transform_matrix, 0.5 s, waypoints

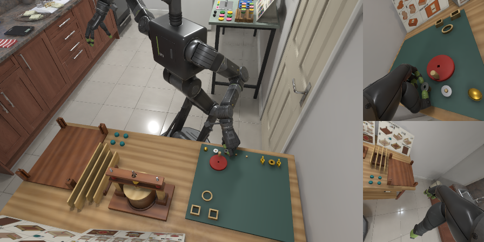R 271 -318 437, 0 0 -100, 100 0 0, 96, tips 15 -12 123, 21 106 124, 4 106 125, -13 107 122, -28 104 102. L 91 491 32, 0 0 -100, -38 -93 0, 11, tips 17 -27 106, 18 -63 108, 6 -43 66, -10 -40 59, -21 -40 53. Base. Camera 696 861 1042, -42 -52 -74, -74 67 -4
right matrix: 0.000 1.000 0.000 0.271 1.000 0.000 0.002 -0.318 0.002 0.000 -1.000 0.437; gripper: 0.096; thumb: 0.015 -0.012 0.123; index: 0.021 0.106 0.124; middle: 0.004 0.106 0.125; ring: -0.013 0.107 0.122; little: -0.028 0.104 0.102
left matrix: 0.926 -0.378 0.001 0.091 -0.378 -0.926 -0.002 0.491 0.002 0.001 -1.000 0.032; gripper: 0.011; thumb: 0.017 -0.027 0.106; index: 0.018 -0.063 0.108; middle: 0.006 -0.043 0.066; ring: -0.010 -0.040 0.059; little: -0.021 -0.040 0.053
base: 0.000 0.000 0.000

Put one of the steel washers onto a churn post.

left matrix: 0.890 -0.456 -0.002 0.153 -0.456 -0.890 -0.001 0.526 -0.002 0.001 -1.000 0.094; gripper: 0.008; thumb: 0.017 -0.029 0.105; index: 0.019 -0.059 0.107; middle: 0.006 -0.044 0.065; ring: -0.010 -0.041 0.058; little: -0.021 -0.041 0.052
